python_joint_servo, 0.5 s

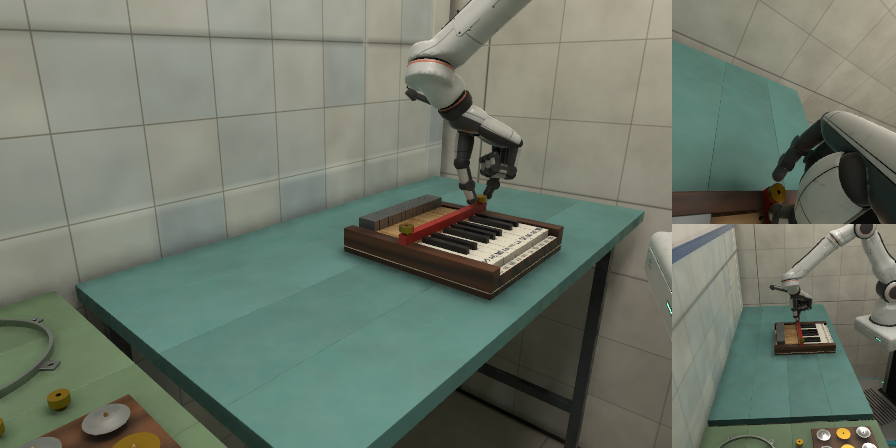R joints 16 25 105 -60 91 113, 469 -259 93, -2 -4 -100, -76 -65 4, 14, tips 14 41 177, 30 88 178, 10 63 98, -14 59 89, -30 58 80. Torso joints 486. Base. Camera 346 758 350, 39 -86 -31, -91 -41 -1
arm.servo_j([0.284, 0.433, 1.839, -1.056, 1.586, 1.971])
arm.gripper.move(0.014)
arm.move_thumb(0.014, 0.041, 0.177)
arm.move_index(0.030, 0.088, 0.178)
arm.move_middle(0.010, 0.063, 0.098)
arm.move_ring(-0.014, 0.059, 0.089)
arm.move_little(-0.030, 0.058, 0.080)
torso.move(0.486)
base.move(0.000, 0.000, 0.000)

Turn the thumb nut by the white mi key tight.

arm.gripper.move(0.000)
arm.move_thumb(0.016, 0.065, 0.175)
arm.move_index(0.032, 0.064, 0.174)
arm.move_middle(0.009, 0.063, 0.098)
